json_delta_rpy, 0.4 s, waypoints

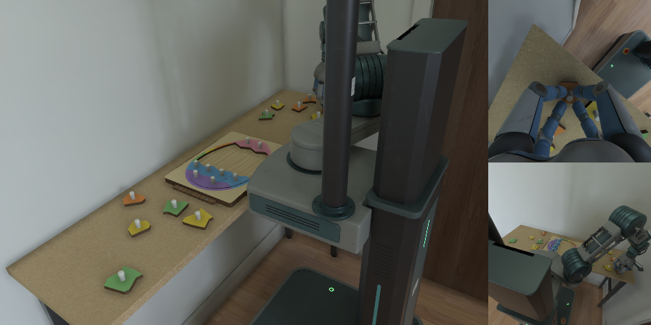R 262 -483 836, 0 0 -100, 13 99 0, 22, tips 0 -20 157, 21 0 157, 0 21 157, -21 0 158. Base. Camera -339 800 1454, 53 -67 -52, -81 -58 -8

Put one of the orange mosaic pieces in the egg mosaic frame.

{"arm": {"position": {"x": 0.0, "y": 0.0, "z": -6.0}, "rotation": {"roll": -0.1, "pitch": 0.0, "yaw": 0.0}, "grip": 0.05, "thumb": {"thumb_x": 0.0, "thumb_y": 8.7, "thumb_z": 0.0}, "index": {"index_x": -6.9, "index_y": 0.0, "index_z": 0.0}, "middle": {"middle_x": 0.0, "middle_y": -6.8, "middle_z": 0.0}, "ring": {"ring_x": 8.3, "ring_y": 0.0, "ring_z": 0.0}}}
